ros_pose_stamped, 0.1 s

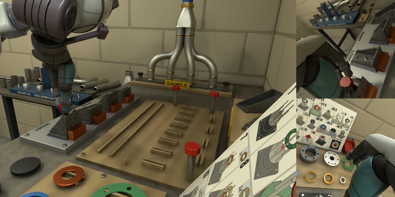R 774 -60 322, 0 0 -100, 100 -1 0, 119, tips 21 -14 152, 30 130 154, 6 130 155. L 645 253 94, -1 -1 -100, 95 -31 0, 19, tips 22 -37 153, 34 -77 154, 9 -77 154. Base. Camera 1164 31 295, -66 68 -33, 71 70 2
right_pose: {position: {x: 0.7739, y: -0.0599, z: 0.3220}, orientation: {x: -0.711, y: -0.703, z: 0.000, w: 0.001}}
right_gripper: {position: 0.1190}
right_thumb: {thumb_x: 0.0213, thumb_y: -0.0136, thumb_z: 0.1519}
right_index: {index_x: 0.0299, index_y: 0.1296, index_z: 0.1536}
right_middle: {middle_x: 0.0057, middle_y: 0.1303, middle_z: 0.1545}
left_pose: {position: {x: 0.6447, y: 0.2526, z: 0.0944}, orientation: {x: 0.811, y: 0.586, z: -0.004, w: 0.001}}
left_gripper: {position: 0.0193}
left_thumb: {thumb_x: 0.0223, thumb_y: -0.0369, thumb_z: 0.1527}
left_index: {index_x: 0.0340, index_y: -0.0766, index_z: 0.1543}
left_middle: {middle_x: 0.0094, middle_y: -0.0767, middle_z: 0.1543}
base: {forward: 0.0000, left: 0.0000, turn_left: 0.000}

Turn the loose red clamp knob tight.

right_pose: {position: {x: 0.7740, y: -0.0599, z: 0.3218}, orientation: {x: -0.711, y: -0.703, z: 0.000, w: 0.001}}
left_pose: {position: {x: 0.6449, y: 0.2522, z: 0.0954}, orientation: {x: 0.809, y: 0.587, z: -0.001, w: -0.002}}
left_gripper: {position: 0.0046}
left_thumb: {thumb_x: 0.0218, thumb_y: -0.0544, thumb_z: 0.1477}
left_index: {index_x: 0.0320, index_y: -0.0676, index_z: 0.1518}
left_middle: {middle_x: 0.0084, middle_y: -0.0677, middle_z: 0.1508}
base: {forward: 0.0001, left: 0.0000, turn_left: 0.000}
